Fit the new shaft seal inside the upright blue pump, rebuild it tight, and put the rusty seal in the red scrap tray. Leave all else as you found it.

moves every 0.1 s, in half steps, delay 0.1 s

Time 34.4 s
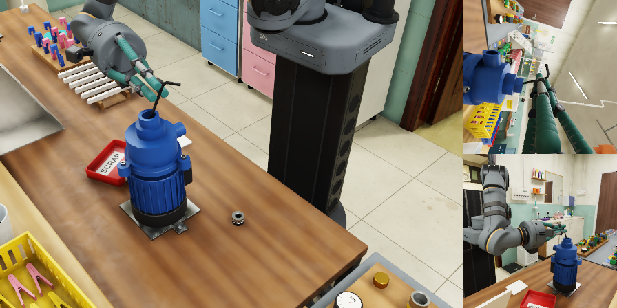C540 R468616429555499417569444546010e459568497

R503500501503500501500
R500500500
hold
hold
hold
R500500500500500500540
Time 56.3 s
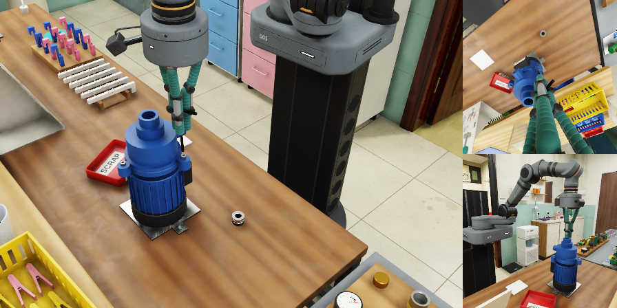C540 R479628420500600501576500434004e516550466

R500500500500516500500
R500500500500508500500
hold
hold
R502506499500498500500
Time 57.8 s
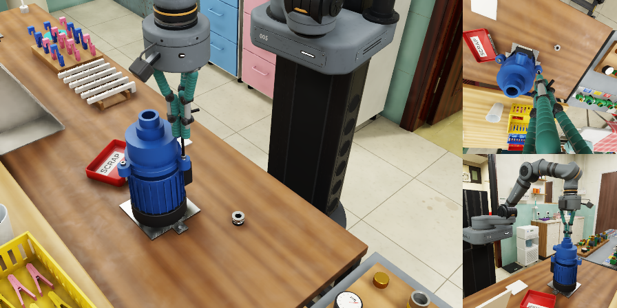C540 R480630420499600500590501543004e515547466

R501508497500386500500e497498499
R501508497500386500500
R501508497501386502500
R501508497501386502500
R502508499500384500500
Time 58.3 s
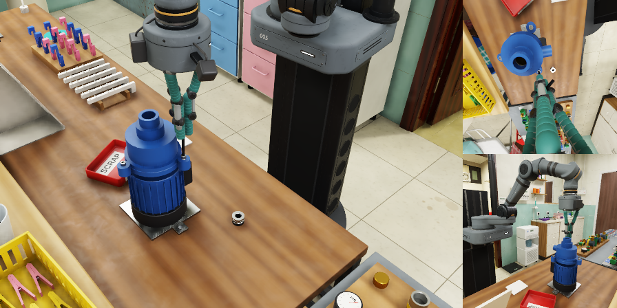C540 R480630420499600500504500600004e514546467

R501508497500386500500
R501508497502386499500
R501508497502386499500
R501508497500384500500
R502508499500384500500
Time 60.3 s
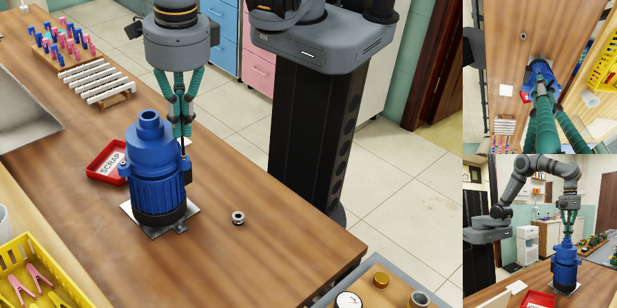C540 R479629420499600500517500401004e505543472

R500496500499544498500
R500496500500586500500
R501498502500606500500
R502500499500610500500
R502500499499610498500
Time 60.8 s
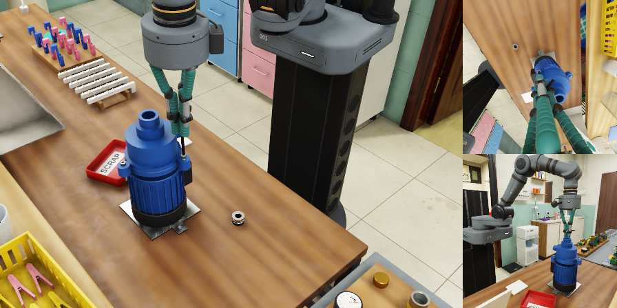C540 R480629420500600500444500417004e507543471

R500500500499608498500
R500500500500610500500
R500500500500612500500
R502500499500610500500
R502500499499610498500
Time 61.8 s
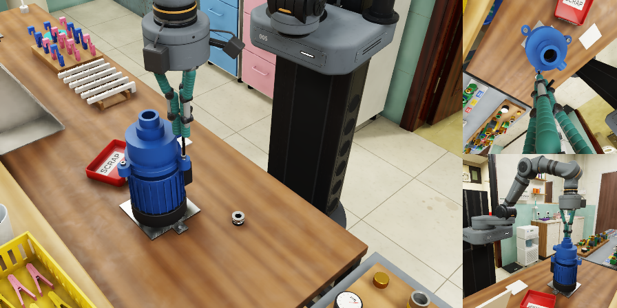C540 R480629420500600500458500591004e512545468

R497500499500612500500
R497500499500612500500
R499500498498610501500
R500500500498610501500
R500500500499610498500
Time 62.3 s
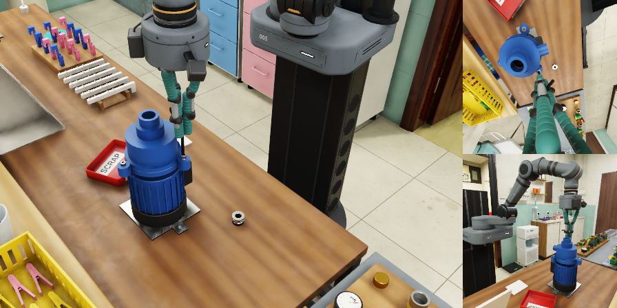C540 R480629419500600500559500581004e514546467

R499500498499610498500
R497500499500612500500
R500500500500610500500
R501500502500608500500
R499502503500610500500
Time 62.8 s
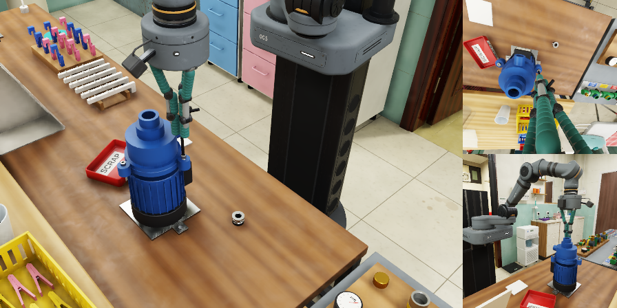C540 R480629419500600500599500489004e516549466

R498504501500604500500e509516495
R500508500500564500500
R500510500500514500500
R502510499502454499500
R502510499502406499500
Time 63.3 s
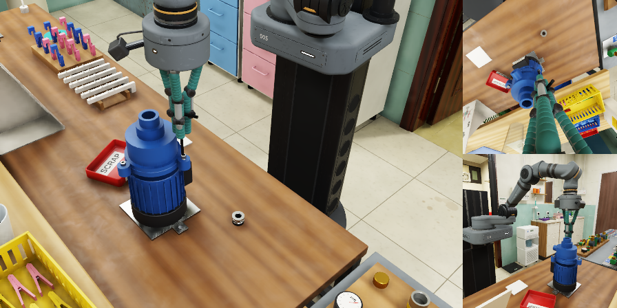C540 R479629419499600500590501456004e517550465

R502510499502384499500
R500510500502380499500
R500510500503382501500
R500510500503380501500
R500510500502380499500
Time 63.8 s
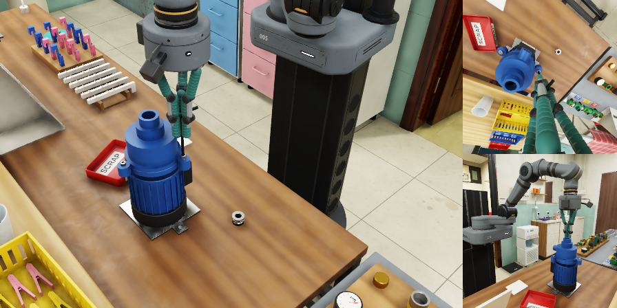C540 R480629419499600500580501560004e515547466

R500510500502380499500
R500510500502380499500
R500510500503380501500
R500510500501380502500e497496502
R498510501500380500500e497496502
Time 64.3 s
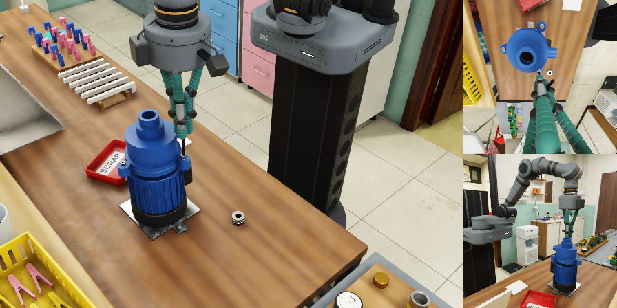C540 R480629420499600500481500598004e513545468

R498510501502382499500
R500510500503380501500
R500510500501380502500
R497510499501380502500
R497510499503380501500
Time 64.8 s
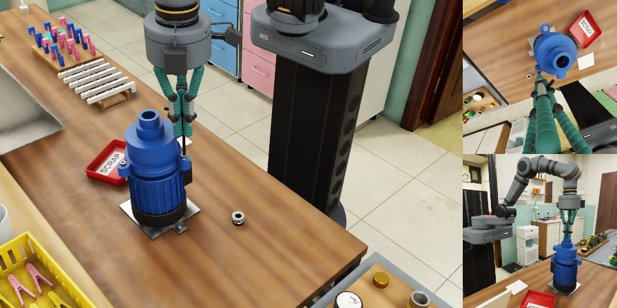C540 R480629420499600499403499526004e511543469

R497510499503382501500
R499510498500380500500
R499510498500378500500
R498510497501380502500
R498510497501382502500
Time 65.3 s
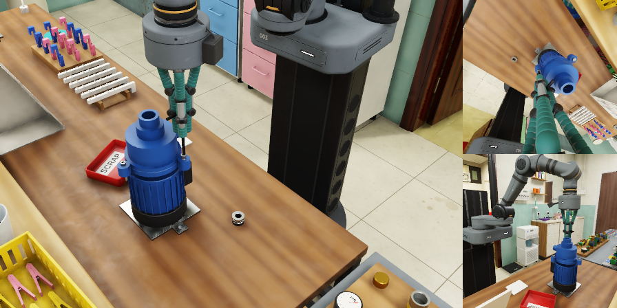C540 R480629420499600500435500424004e507543471

R498510497500382500500
R498510497500380500500
R501510497500380500500
R501510497501388502500
R501510497500430500500
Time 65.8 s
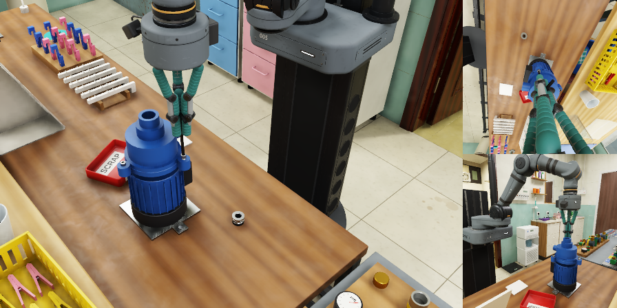C540 R479629420499600500537500407004e504543472

R501510497500474500500
hold
hold
R501504497499496498500
R500498500499502498500
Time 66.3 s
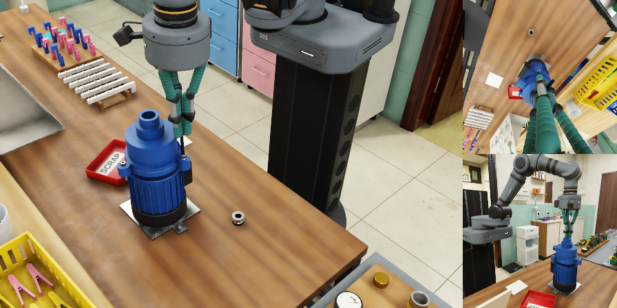C540 R479629420499600500547500412004e503543472

R498496501499546498500e510498497
R501496502499592498500
R503498501500612500500
R501500502502614499500
R498500501502616499500
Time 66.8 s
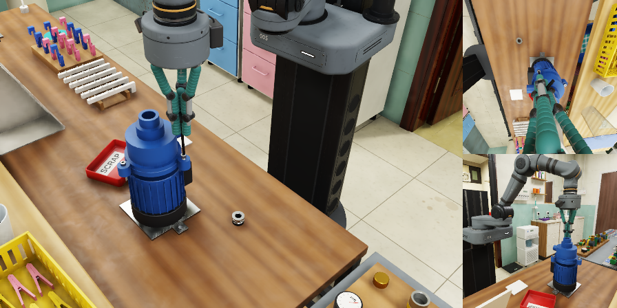C540 R479628420500600500469500405004e506542471

R500500500500616500500
R503500501500618500500
R503500501499616498500
R502502499499616498500
R500502500500618500500
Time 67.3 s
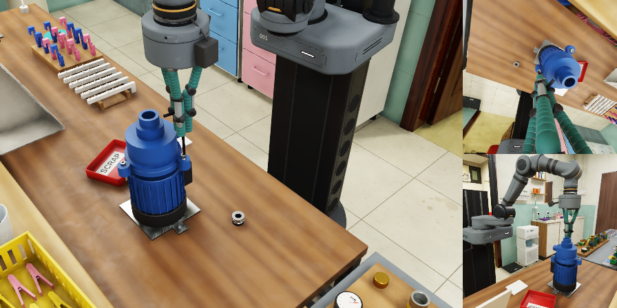C540 R480629420500600500401500485004e509543470

R502500499500618500500
R502498499498616501500
R500500500500616500500
R499500498499616498500
R499500498499616498500e514510492
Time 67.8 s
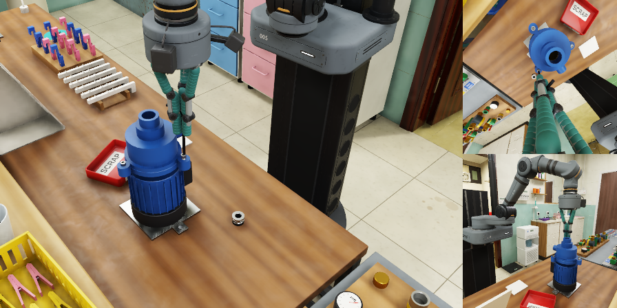C540 R480628420500600500444500583004e511544468

R500500500500616500500
R502500499501616502500
R499500498500616500500
R497500499499616498500
R497500499500616500500
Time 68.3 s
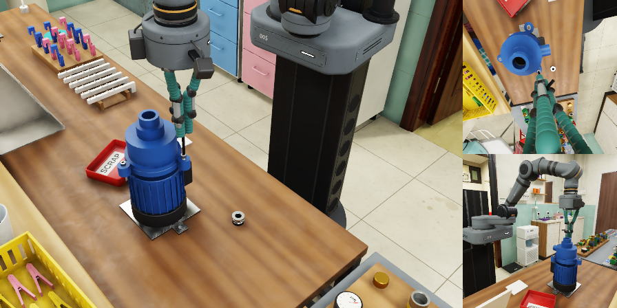C540 R480628419500600500550500587004e514547467

R500500500500616500500
R500500500498618501500
R498500501500618500500
R498500501500614500500
R498502501500616500500
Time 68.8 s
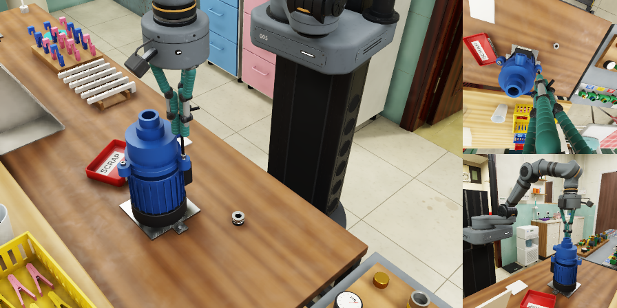C540 R479628420500600500600500494004e516549466

R500504500500610500500
R500508500500568500500
R500510500500514500500
R498508501500454500500e500504500
R497506499500406500500
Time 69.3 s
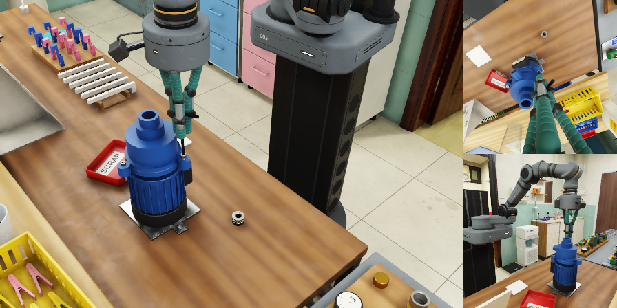C540 R480629420500600499591500458004e517550465

R499506498503384501500
R499506498501382502500
R500506500501382502500
R500506500501380502500
R499506498501380502500
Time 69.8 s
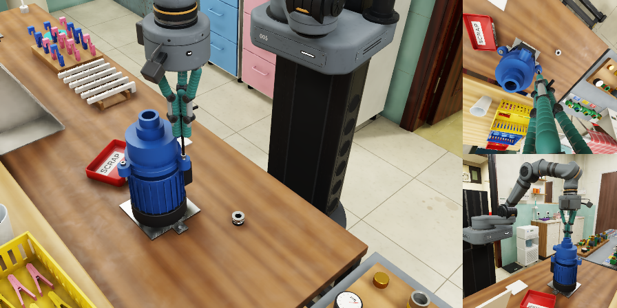C540 R480629420499600500579501562004e515548466

R500506500500380500500
R500506500500380500500
R500506500502380499500
R502506499503382501500
R502506499502382499500
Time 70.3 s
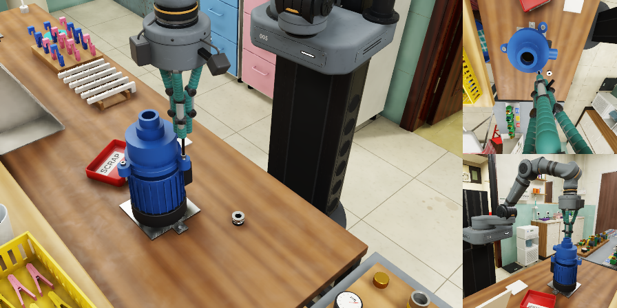C540 R480629420499600500479500598004e513545468

R500506500502380499500e492498502
R500506500502380499500
R500506500500380500500
R501502502500382500500
R500502500500382500500
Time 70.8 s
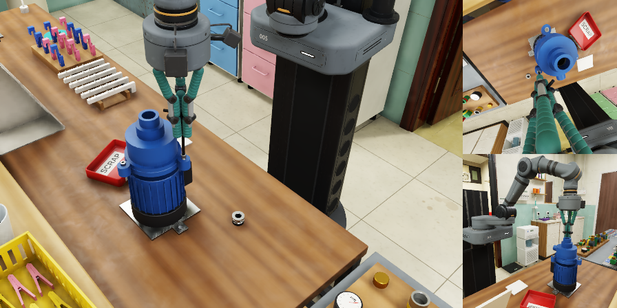C540 R480630420499600500403499523004e511543469

R500502500503382501500
R500502500503384501500
R500502500500384500500
R500502500500384500500
R500502500503382501500
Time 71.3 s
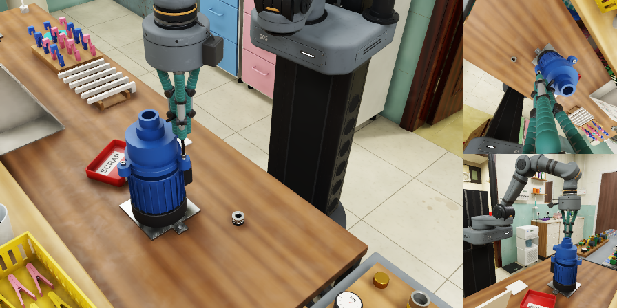C540 R479630420499600499437499422004e507543471

R500502500503384501500e493500500
R500502500500382500500
R500502500500382500500
R500502500501392502500
R500502500501434502500
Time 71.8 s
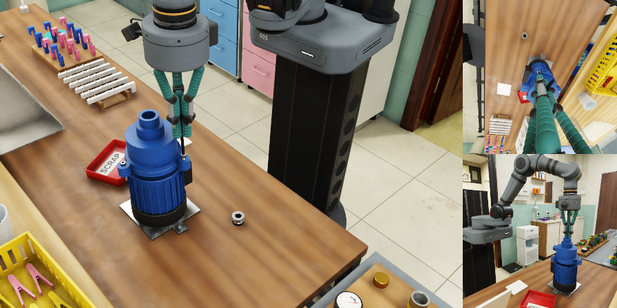C540 R479630420500600500540500408004e504542472

R500502500500478500500
hold
hold
R500496500502498499500
R500492500502506499500
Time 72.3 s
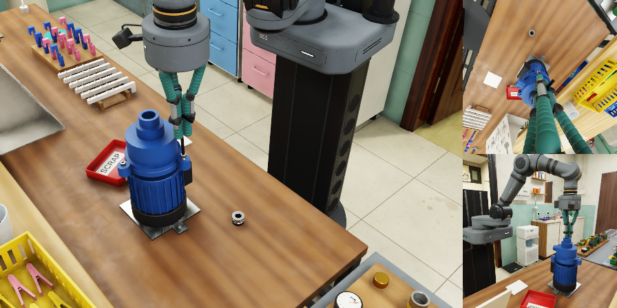C540 R479629420500600500550500413004e504543472

R500490500500548500500
R499494503497594499500
R501498502499614498500
R500500500499616498500
R500502500500616500500
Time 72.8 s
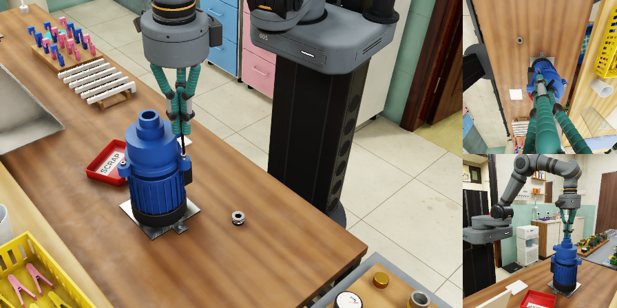C540 R479628420500600500471500404004e506542472

R500500500500616500500e517504490
R500500500500618500500
R502500499500618500500
R503500501500618500500
R501500502499618498500
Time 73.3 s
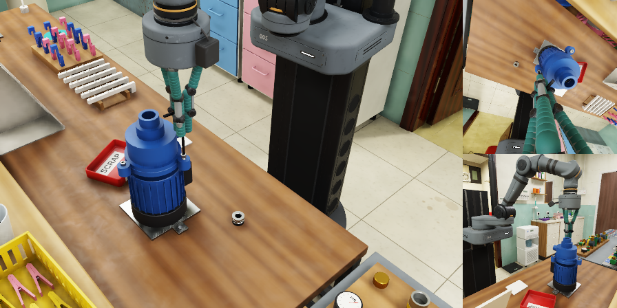C540 R480628420499600500401500484004e510543470

R500500500499616498500
R501500497499616498500
R501500497500616500500
R500500500500616500500
R500500500500618500500
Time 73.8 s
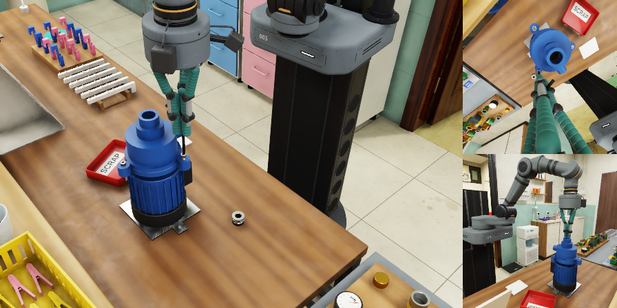C540 R480628420500600500443500582004e512544468

R499500498498616501500
R499500498498616501500
R500500500499616498500e512512493
R500500500499616498500
R500500500500618500500
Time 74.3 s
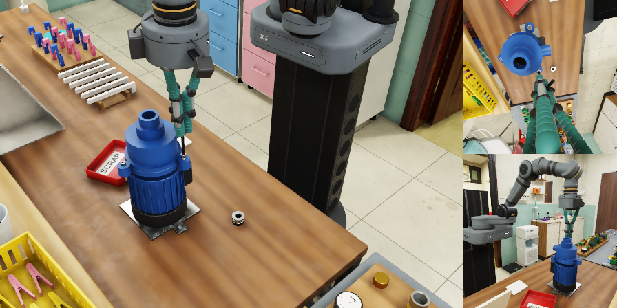C540 R480628420500600500549500587004e515547467

R499500498500618500500
R497500499500616500500
R498500501500616500500
R500500500500618500500
R498502501500616500500
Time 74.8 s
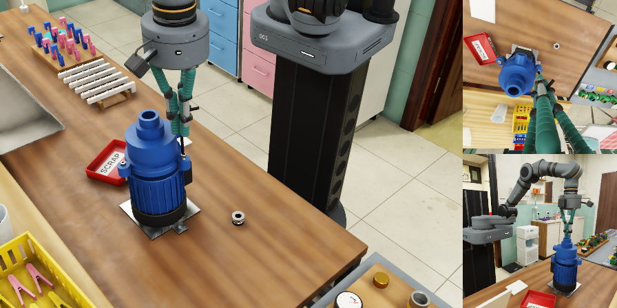C540 R480628419500600500600500493004e516549466

R498504501499608498500
R500506500499568498500
R500508500500516500500
R500508500501454502500
R502508499503404501500
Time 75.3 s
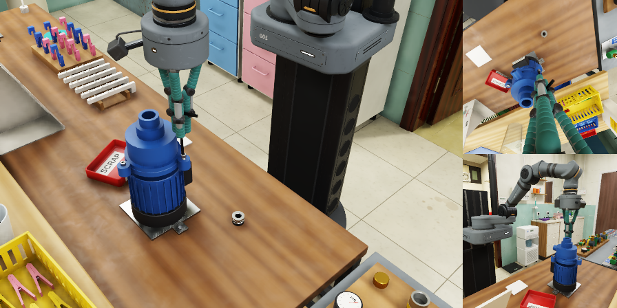C540 R479629420499600499591501458004e517550465

R502508499503384501500
R500508500502382499500e495496503
R500508500502382499500e494498501
R500508500502380499500e492494502
R500508500503380501500e495492503
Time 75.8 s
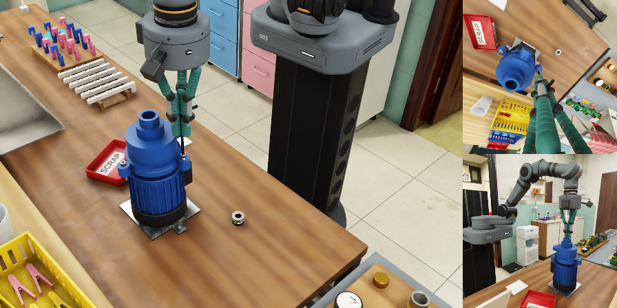C540 R480629419499600500579501562004e515548466

R501508502501382502500
R501508502502382499500
R500508500502380499500
R500508500503380501500
R501508502503380501500
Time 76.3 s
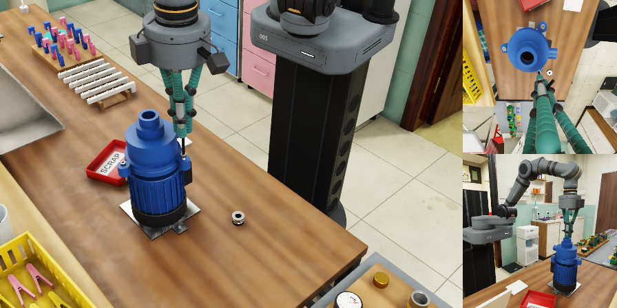C540 R480629420499600499479500598004e514545468

R498508501503380501500
R498508501502380499500
R498508501502382499500
R498508501501382502500
R498508501501382502500
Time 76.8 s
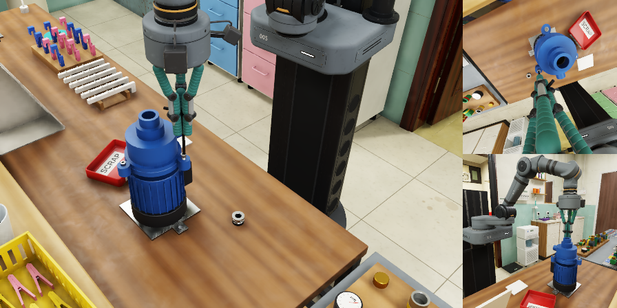C540 R480629420500600499403500525004e511543469

R497508499503380501500e493500500
R497508499503380501500
R499508498501380502500
R497508499501382502500
R497508499501380502500
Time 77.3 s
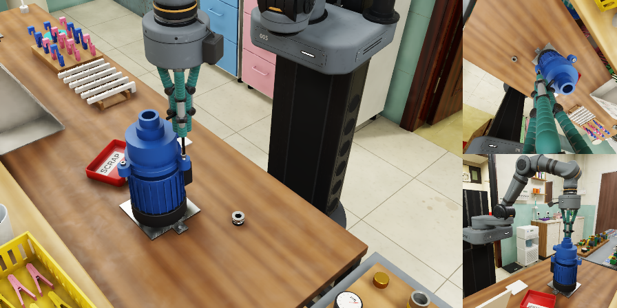C540 R480629420499600500436499424004e508543470

R499508498501380502500
R499508498501380502500
R499508498502380499500
R499508498502388499500
R499508498500430500500
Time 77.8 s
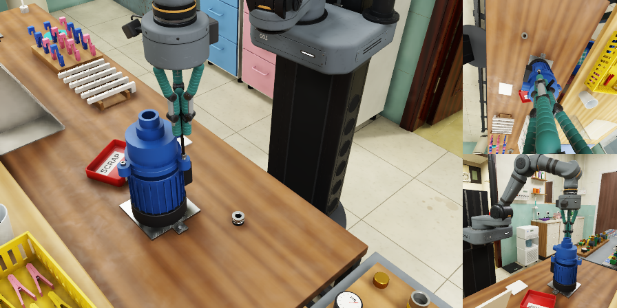C540 R479629420500600500538500408004e504543472

hold
R499508498500494500500
hold
hold
R500502500500496500500
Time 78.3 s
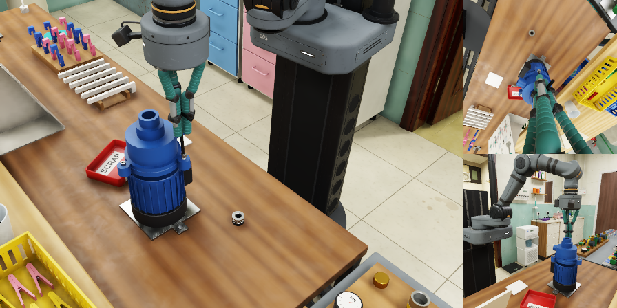C540 R479629420500600500548500412004e504543472

R500498500500502500500
R500496500500546500500
R500496500499592498500
R501498502499612498500e518498494
R501500502500618500500
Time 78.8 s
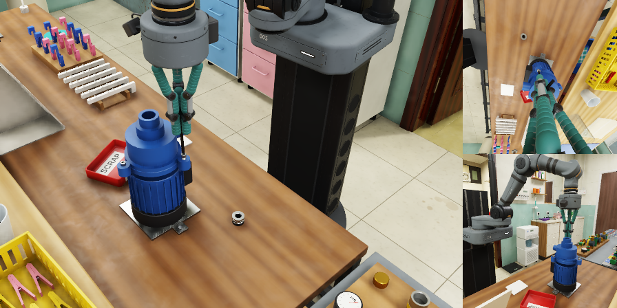C540 R479628420501600500493500400004e506543471

R503502501500618500500
R503500501500616500500
R500500500500618500500
R500500500500616500500
R502500499499616498500
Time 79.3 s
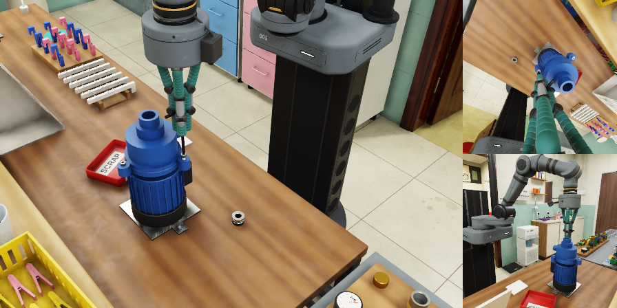C540 R480628420500600500407500464004e509543470

R502500499499616498500
R500500500499616498500
R500500500500616500500
R502500499500618500500
R502500499500616500500
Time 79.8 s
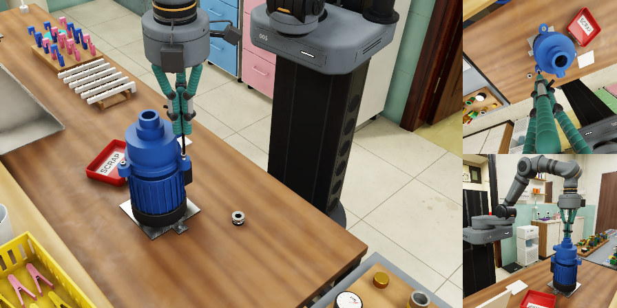C540 R480628420500600500427500568004e512544468

R500500500500616500500
R499500498498616501500e514510492
R499500498497618499500
R502500499499618498500
R499500498500616500500
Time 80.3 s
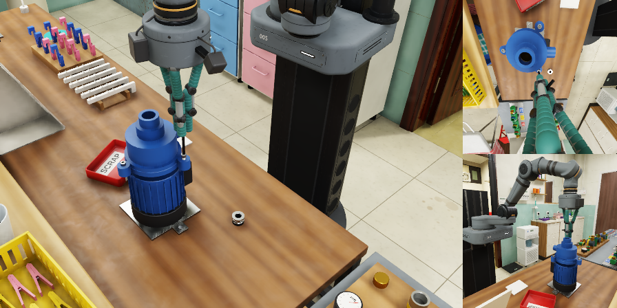C540 R480628420500600500530500596004e514546467

R497500499500616500500
R500500500500618500500
R498500501500616500500
R497500499500616500500
R500500500499616498500
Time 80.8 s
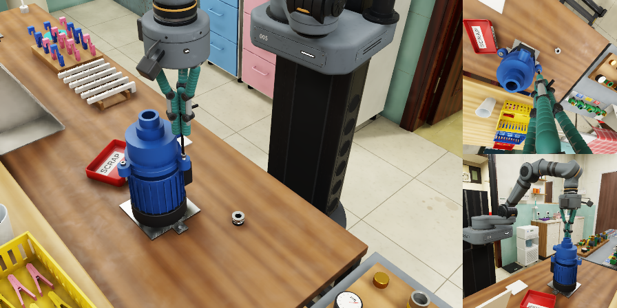C540 R480628419500600500599500515004e516549466

R498502501499616498500e507518496
R498504501500610500500
R500506500500566500500
R500508500500514500500
R500508500500454500500
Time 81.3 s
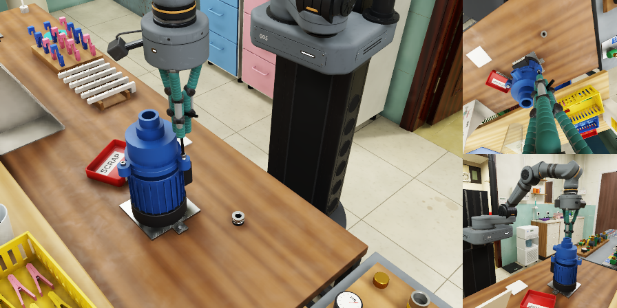C540 R479629420500600500584500446004e517552465

R500504500501406502500
R502502499501388502500
R502502499501384502500
R500502500500382500500
R500500500500384500500
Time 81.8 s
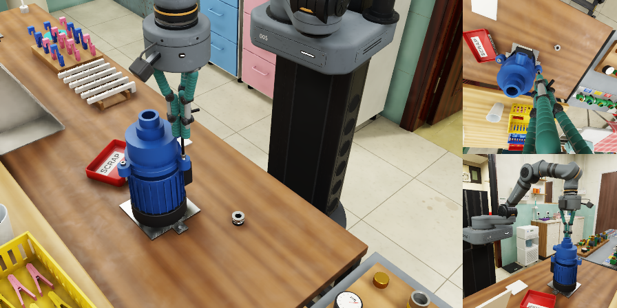C540 R480629419499600500591501543004e516549466

R500500500500384500500
R502500499501384502500
R502500499501384502500
R500500500500384500500
R500500500502386499500
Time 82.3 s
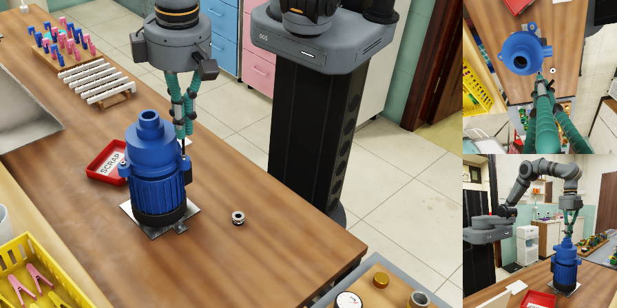C540 R480629420499600500501500600004e514546467

R500500500500384500500e494498501
R501500502500384500500
R501500502500384500500
R500500500501384502500
R500502500502384499500
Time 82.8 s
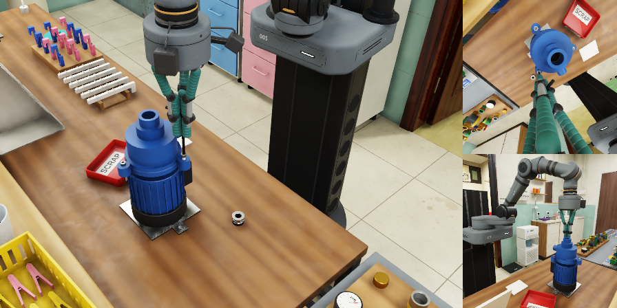C540 R480629420499600500411500545004e512544469

R500500500502386499500
R500500500500384500500
R500500500500384500500
R500500500500384500500
R500500500500384500500
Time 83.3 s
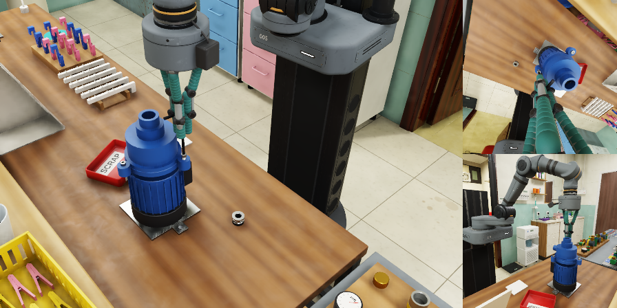C540 R480629420500600500420500440004e508543470

R500500500500384500500
R500500500500384500500
R500500500500384500500e494500501
R499500498500384500500
R501500497499394503500
